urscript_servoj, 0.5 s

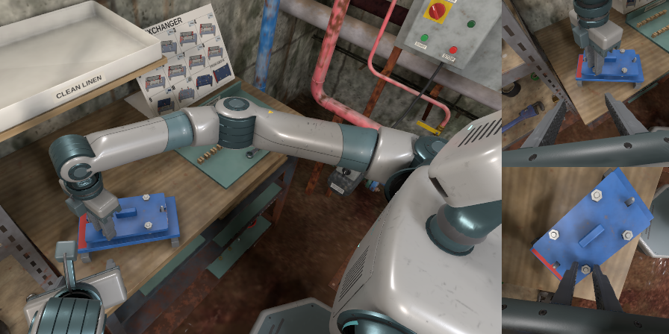R joints 86 -9 -81 55 82 -95 -21, 673 143 93, 0 0 -100, -99 10 0, 29. L joints 70 69 -56 132 -104 70 27, 568 266 200, 52 -37 -77, -58 -82 0, 76. Torso joints 636. Base. Camera 231 381 848, 24 -61 -75, -87 -48 11
servoj([1.5047, -0.1503, -1.4222, 0.9598, 1.4257, -1.6631, -0.3672]) # right
rq_move(198) # right
servoj([1.2202, 1.1972, -0.9828, 2.3038, -1.8071, 1.2213, 0.4774]) # left
rq_move(104) # left
set_torso([0.636])
set_base([0.000, 0.000, 0.0000])

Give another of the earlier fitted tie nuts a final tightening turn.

servoj([1.4993, -0.1446, -1.4202, 0.9694, 1.4226, -1.6547, -0.3643]) # right
rq_move(255) # right
set_base([0.000, 0.000, 0.0002])
